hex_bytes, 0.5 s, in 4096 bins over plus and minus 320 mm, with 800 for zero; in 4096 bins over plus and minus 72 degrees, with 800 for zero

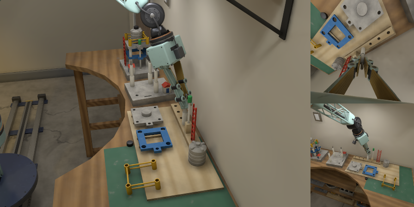R 110 640 1048, 35 91 -23, 55 0 84, 13. Camera 772, 0 53 85, 100 1 0

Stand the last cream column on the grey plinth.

8568506AD81C809830FFF
